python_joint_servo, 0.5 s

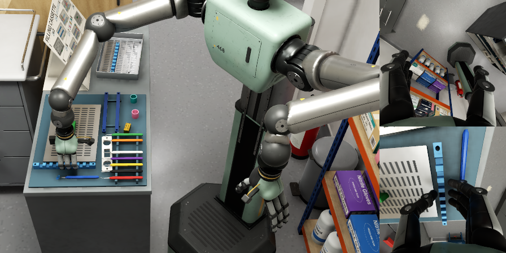R joints 78 30 -107 59 -66 2 71, 619 -283 50, 0 -1 -100, 63 78 -1, 21, tips 0 -20 145, 23 18 147, 0 19 146, -23 18 146. L joints -19 123 19 121 -70 25 -133, 422 399 350, 0 0 -100, 0 -100 0, 126, tips 0 76 145, 23 -74 147, 0 -74 147, -23 -74 147. Torso joints 915. Base. Camera 1143 795 1487, -50 -47 -73, -74 67 6
right.servo_j([1.369, 0.520, -1.864, 1.038, -1.145, 0.034, 1.232])
right.gripper.move(0.021)
right.move_thumb(0.000, -0.020, 0.145)
right.move_index(0.023, 0.018, 0.147)
right.move_middle(0.000, 0.019, 0.146)
right.move_ring(-0.023, 0.018, 0.146)
left.servo_j([-0.327, 2.152, 0.332, 2.115, -1.222, 0.434, -2.326])
left.gripper.move(0.126)
left.move_thumb(0.000, 0.076, 0.145)
left.move_index(0.023, -0.074, 0.147)
left.move_middle(0.000, -0.074, 0.147)
left.move_ring(-0.023, -0.074, 0.147)
torso.move(0.915)
base.move(0.000, 0.000, 0.000)

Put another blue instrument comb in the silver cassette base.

right.servo_j([1.339, 0.499, -1.870, 0.992, -1.119, 0.037, 1.212])
right.move_index(0.023, 0.019, 0.147)
right.move_ring(-0.023, 0.019, 0.146)
left.servo_j([-0.331, 2.155, 0.333, 2.112, -1.220, 0.435, -2.326])
